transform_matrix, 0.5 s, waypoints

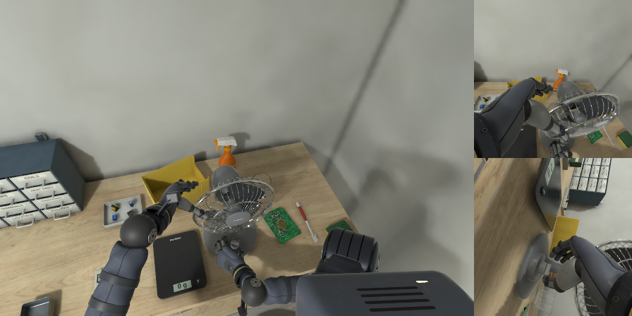R 366 -259 68, 19 -81 -56, 97 23 0, 41, tips 15 19 124, 21 75 125, 4 75 125, -12 76 122, -27 78 109. L 464 -227 355, -46 -58 -67, -78 63 0, 96, tips 15 10 123, 21 -103 125, 4 -104 125, -13 -105 122, -28 -103 103. Camera 193 93 1006, 29 -59 -75, -87 -48 4
right matrix: -0.127 0.974 0.188 0.366 0.544 0.227 -0.808 -0.259 -0.830 -0.001 -0.559 0.068; gripper: 0.041; thumb: 0.015 0.019 0.124; index: 0.021 0.075 0.125; middle: 0.004 0.075 0.125; ring: -0.012 0.076 0.122; little: -0.027 0.078 0.109
left matrix: -0.423 -0.779 -0.463 0.464 -0.520 0.627 -0.580 -0.227 0.742 -0.005 -0.670 0.355; gripper: 0.096; thumb: 0.015 0.010 0.123; index: 0.021 -0.103 0.125; middle: 0.004 -0.104 0.125; ring: -0.013 -0.105 0.122; little: -0.028 -0.103 0.103

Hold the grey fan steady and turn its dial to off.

right matrix: -0.122 0.976 0.180 0.370 0.545 0.218 -0.810 -0.279 -0.830 0.000 -0.558 0.054; gripper: 0.042; thumb: 0.015 0.018 0.124
left matrix: -0.427 -0.774 -0.468 0.447 -0.517 0.634 -0.575 -0.246 0.742 -0.004 -0.671 0.334; index: 0.021 -0.104 0.125; middle: 0.004 -0.105 0.125
